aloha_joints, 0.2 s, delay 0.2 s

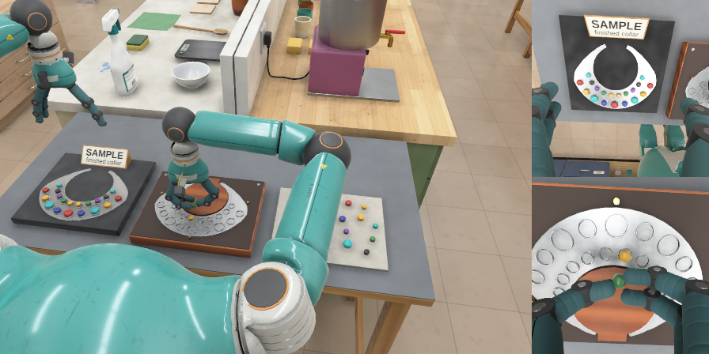R joints 118 42 -69 107 97 -95 -4, 425 4 60, 0 0 -100, -11 99 0, 5, tips 0 -13 129, 12 11 131, -12 8 130. L joints 141 84 -88 92 -66 105 -50, 499 304 231, 0 0 -100, 0 -100 0, 126, tips 0 75 145, 12 -74 147, -12 -74 147. Torso joints 372. Base. Camera -206 -265 757, 73 11 -67, 15 -99 0
[2.467, 1.461, -1.529, 1.604, -1.145, 1.837, -0.866, 1.00, 0.000, 0.075, 0.145, 0.012, -0.074, 0.147, -0.012, -0.074, 0.147, 2.052, 0.725, -1.209, 1.872, 1.692, -1.655, -0.068, 0.04, 0.000, -0.013, 0.129, 0.012, 0.011, 0.131, -0.012, 0.008, 0.130, 0.372, 0.000, 0.000, 0.000]

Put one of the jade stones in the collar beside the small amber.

[2.467, 1.462, -1.528, 1.604, -1.146, 1.837, -0.866, 1.00, 0.000, 0.075, 0.145, 0.012, -0.074, 0.147, -0.012, -0.074, 0.147, 2.050, 0.646, -1.223, 1.847, 1.660, -1.635, -0.039, 0.03, 0.000, -0.012, 0.129, 0.012, 0.009, 0.130, -0.012, 0.007, 0.130, 0.372, 0.000, 0.000, 0.000]
